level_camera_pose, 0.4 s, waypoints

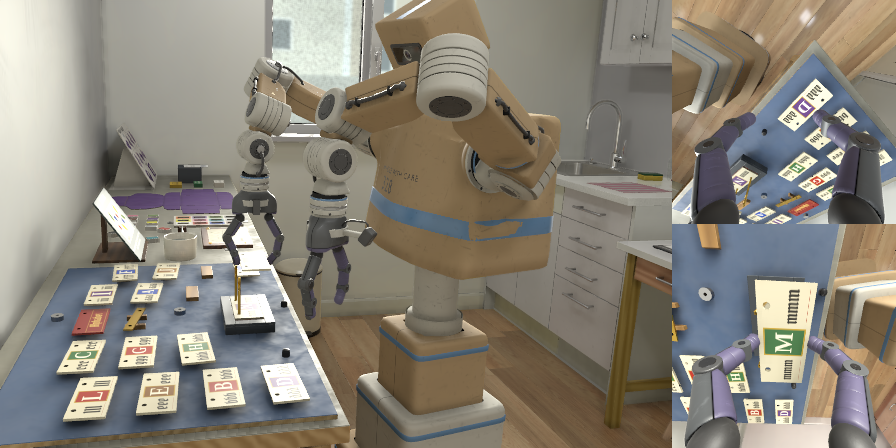R -160 379 1301, 0 100 0, 97 0 23, 53, tips 0 -36 146, 0 34 146. L -5 360 990, 0 100 0, -53 0 -85, 68, tips 0 43 146, 0 -42 147. Base. Camera 518, 1 22 97, 100 -3 0
R460595575500600500597500523053t500500500i500500500 L499590497500600500447500415068t500500500i500500500 B500500500

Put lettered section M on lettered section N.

R462595572500600500597500523039t500507499i500491498 Lt500500499
